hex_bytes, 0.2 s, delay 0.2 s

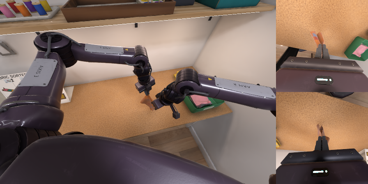R 114 508 270, -16 95 27, -86 -1 -50, 2. L 59 508 357, 20 98 0, 85 -17 50, 3. Base. Camera 729, 0 81 59, 100 0 0

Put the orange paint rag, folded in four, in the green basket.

7F6808801800800800FFF8067F67FD800800800FFF8167C37F4
